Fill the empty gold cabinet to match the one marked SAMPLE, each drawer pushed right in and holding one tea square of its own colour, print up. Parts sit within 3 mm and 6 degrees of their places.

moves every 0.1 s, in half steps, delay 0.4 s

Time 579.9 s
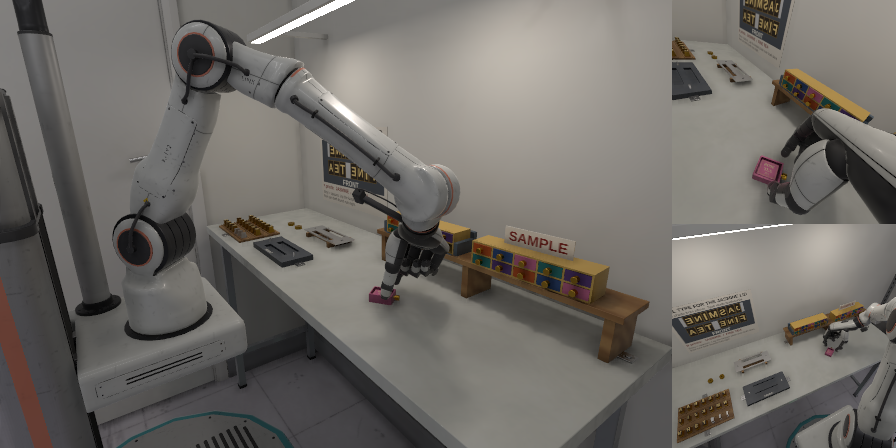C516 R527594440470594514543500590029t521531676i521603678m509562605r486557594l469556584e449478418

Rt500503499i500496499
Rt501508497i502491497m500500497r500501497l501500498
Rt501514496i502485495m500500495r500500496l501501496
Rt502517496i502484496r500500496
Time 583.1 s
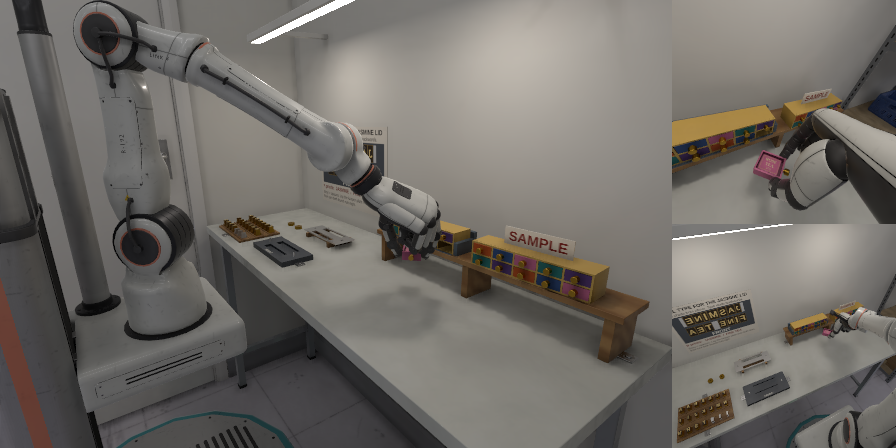C516 R538575442511594534595501468020t522538676i522594678m509564589r486561579l469560572e407468428

R503500503500524500500
R506498501500526500500
R508498502500530500500
R507498504498534500500
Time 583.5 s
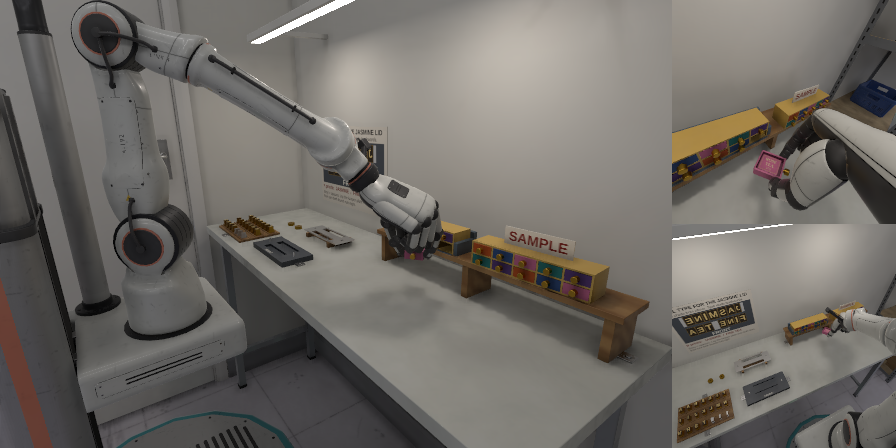C516 R539575443516593532589501454020t522538676i522594678m509564589r486561579l469560572e406468428

R511500507498540500500
R516500510500546500500
R520500513500542500500
R522500513500528500500
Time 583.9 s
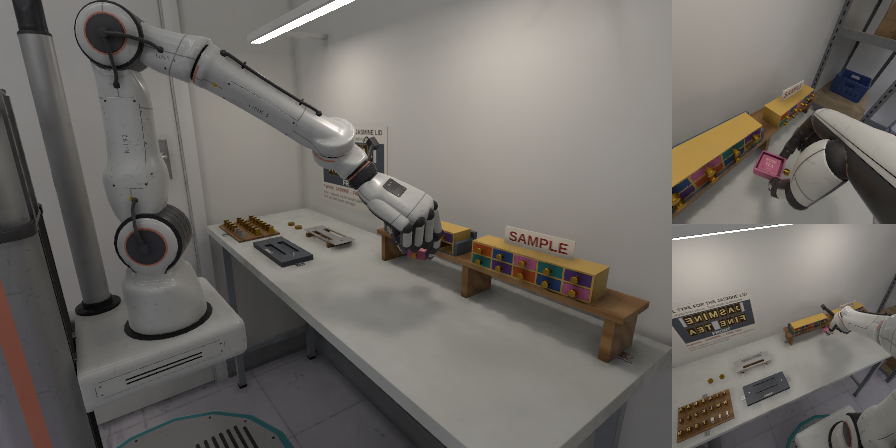C516 R541574443522593528577501436020t522538676i522594678m509564589r486561579l469560572e407468428

R516502510500514500500
hold
R500500500
hold
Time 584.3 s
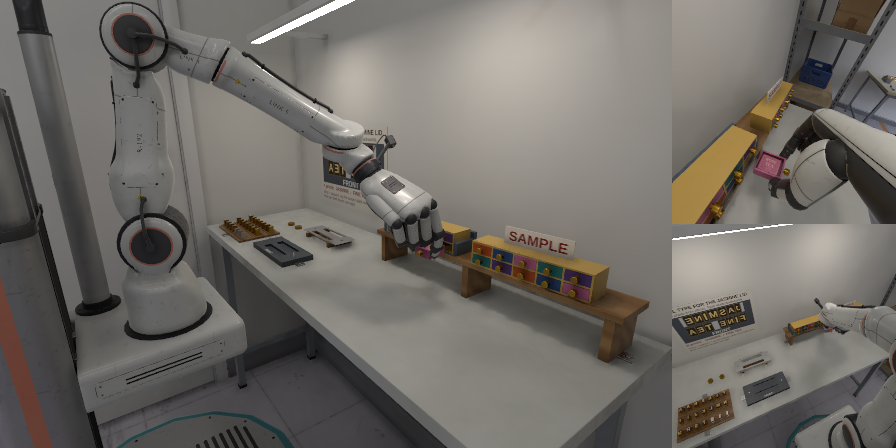C516 R545574445530593520554500416020t522538676i522594678m509564589r486561579l469560572e415468430

hold
R502498500
R505498503
R509500506
R513500507
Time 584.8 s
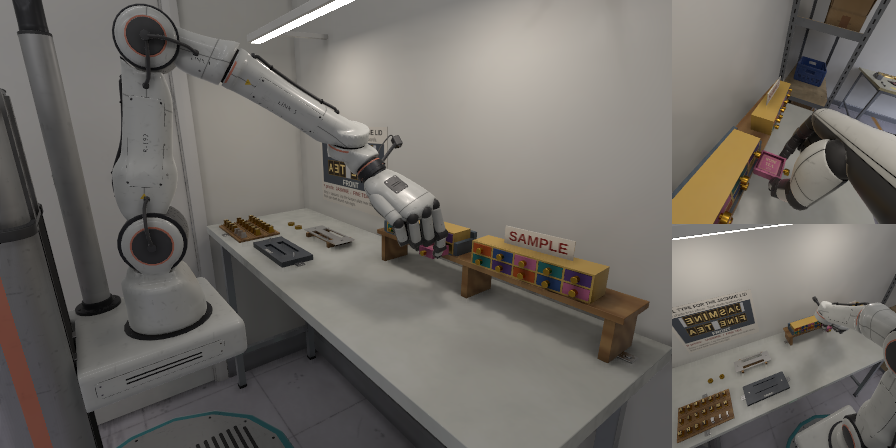C516 R547575446531593518551500414020t522538676i522594678m509564589r486561579l469560572e419468431

R516498510
R518498512
R516498512
R512498509
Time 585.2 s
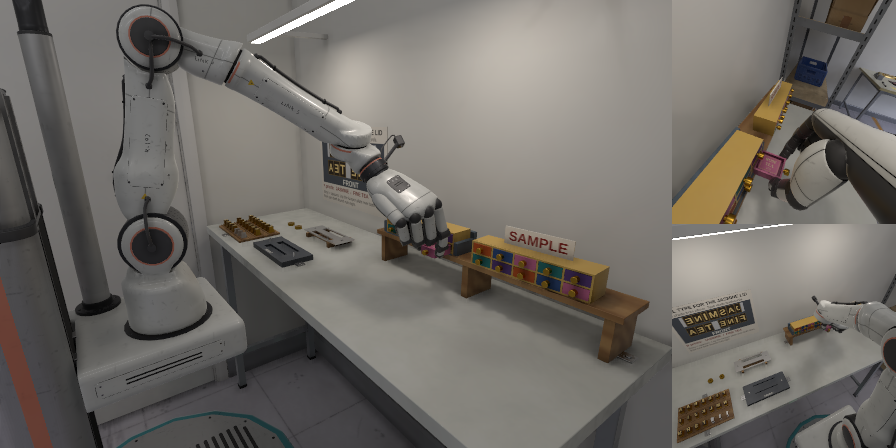C516 R548575447531593518551500414020t522538676i522594678m509564589r486561579l469560572e420468432

hold
hold
hold
hold
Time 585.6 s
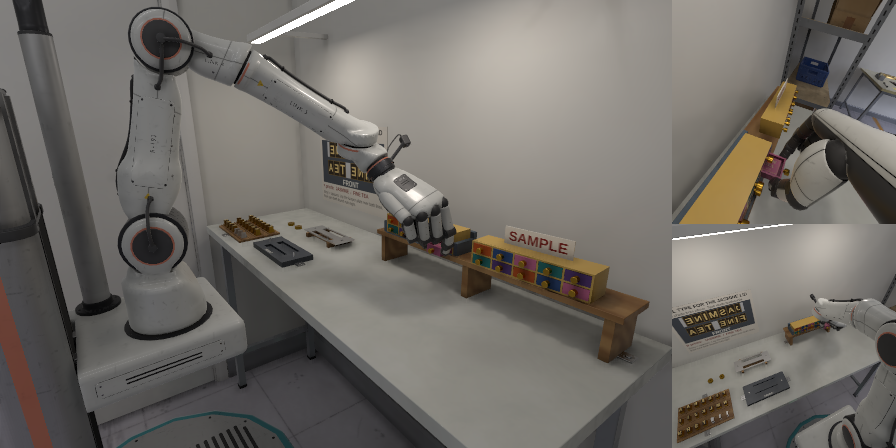C516 R552575449531593518551500414020t522538676i522594678m509564589r486561579l469560572e424469433

R500498500t502515496i501486496
R502500500t501507499i500494499
R500500500t500499500i501500500
R498498498i501501500
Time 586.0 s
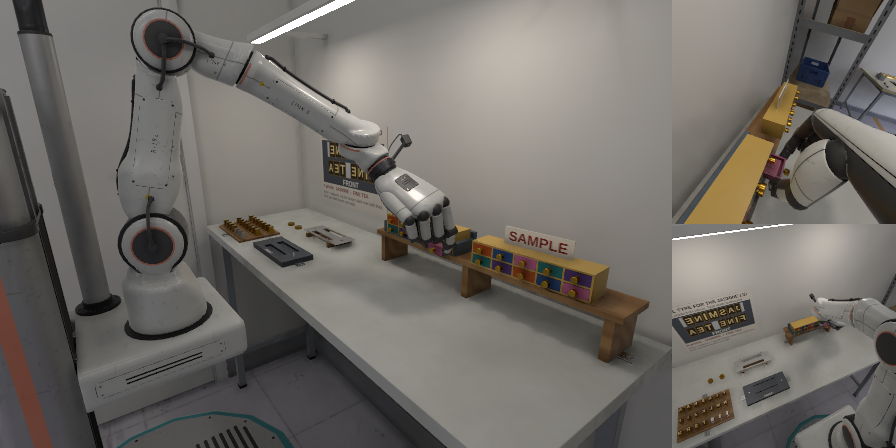C516 R553575450531593518551500414020t522538676i522594678m509564589r486561579l469560572e425469434

R497498497t500498500i501501500
R495498497t500498500i500502500
R488498491t500497500i500503500
R482500481t500497500i500503500
